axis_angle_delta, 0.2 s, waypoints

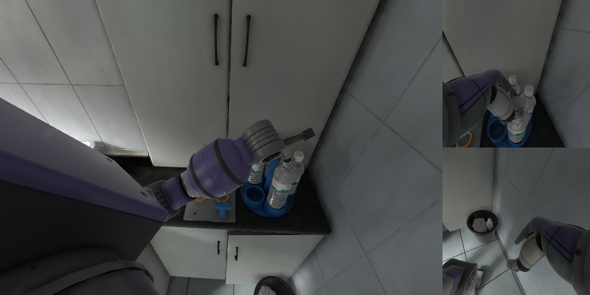R 117 -227 605, -14 24 -96, 95 -24 -20, 25, tips 15 19 125, 15 75 126, 7 44 74, -10 40 66. L 495 149 1070, 37 -42 -83, -75 -66 0, 13, tips 14 -27 124, 16 -66 125, 6 -45 63, -11 -43 56. Base. Head 40 40. Camera 67 55 1445, 59 49 -64, 64 -77 0

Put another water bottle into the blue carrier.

right position: -0.1 0.0 0.0; thumb: 0.0 0.0 0.0; index: 0.0 0.0 0.0; middle: 0.0 0.0 0.0; ring: 0.0 0.0 -0.1
left gripper: 0.0; thumb: 0.6 -3.4 -1.4; index: 0.5 3.4 -1.5; middle: 0.0 0.0 0.0; ring: 0.0 0.0 0.0
base: 0.0 0.0 0.0
